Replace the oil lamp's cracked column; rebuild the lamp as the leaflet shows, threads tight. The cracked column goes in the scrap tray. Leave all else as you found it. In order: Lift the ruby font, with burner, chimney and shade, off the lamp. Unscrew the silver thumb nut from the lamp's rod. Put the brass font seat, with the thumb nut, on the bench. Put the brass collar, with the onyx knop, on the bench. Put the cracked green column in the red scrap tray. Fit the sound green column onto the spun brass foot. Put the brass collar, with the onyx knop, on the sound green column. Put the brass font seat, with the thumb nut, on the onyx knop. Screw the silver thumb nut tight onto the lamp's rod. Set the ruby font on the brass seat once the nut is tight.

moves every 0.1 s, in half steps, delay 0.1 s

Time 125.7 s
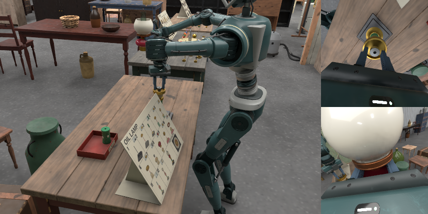C528 R474596670432500426426500568053e581568698 L504647586500600501407500464036e500570514

L500500500500380500500
L500498500503380500500
L501500499503382500500e500504497
L501500499501382499500
L500500500500380500500
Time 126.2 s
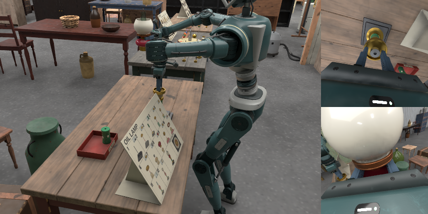C528 R474596670432500426426500568053e581568698 L504647586499600500491500400036e501571513

L501500499500380500500e499506499
L501500499503382500500
L503498500503382500500
L500498500500380500500e499500501
L500500500500380500500
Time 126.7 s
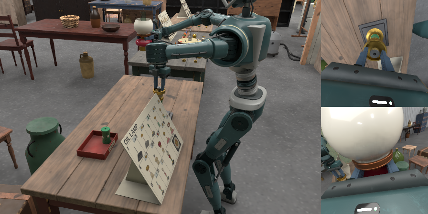C528 R474596670432500426426500568053e581568698 L504647586500600500591500459036e501573513

L500500500503380500500
L501500499503380500500
L501500499500382500500e500504500
L500498500500382500500
L500500500501380501500
